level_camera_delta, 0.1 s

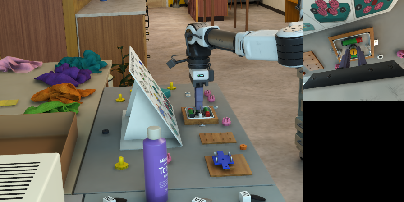R 130 455 1448, -1 100 -1, -3 1 100, 20. Base. Camera 497, -1 29 96, 100 4 0

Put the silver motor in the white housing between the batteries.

R500504499501500501494 B500500500
